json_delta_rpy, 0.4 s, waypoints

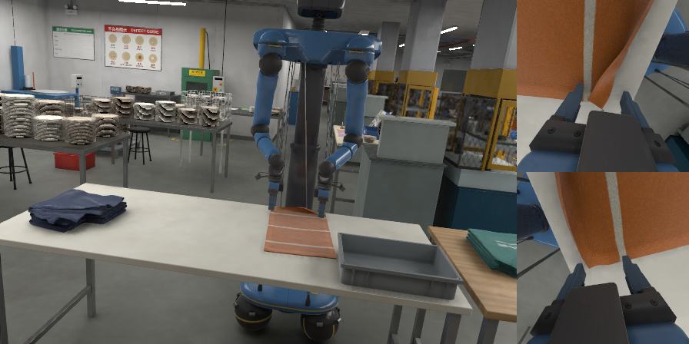R 288 -125 29, 5 0 -100, 100 0 5, 70. L 286 117 22, 0 0 -100, -100 0 0, 70. Base. Camera 2190 28 687, -96 -12 -25, -14 99 8

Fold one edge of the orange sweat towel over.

{"right": {"position": {"x": -0.1, "y": 0.0, "z": 0.0}}, "left": {"position": {"x": -68.5, "y": -1.7, "z": 2.8}, "rotation": {"roll": 0.0, "pitch": 0.1, "yaw": 0.0}}, "base": {"forward": 0.0, "left": 0.2, "turn_left": 0.0}}
